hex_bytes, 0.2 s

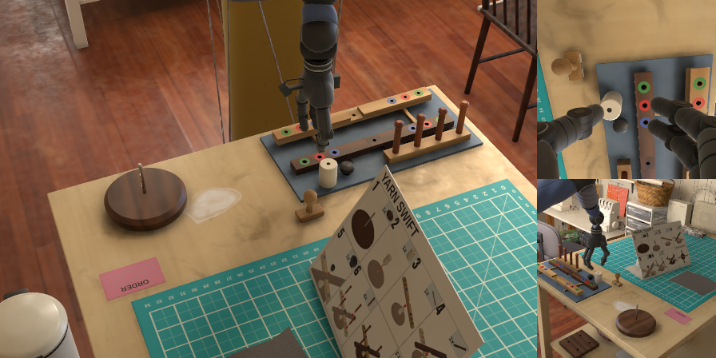R 86 1121 1337, 0 100 0, -26 0 97, 55, tips 0 -39 176, 15 38 178, -15 38 178. Base. Camera 2163, -1 69 73, 100 2 0

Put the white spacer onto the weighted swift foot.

76176A8887ED7FF6CDA28800800800800800800800800800800800800
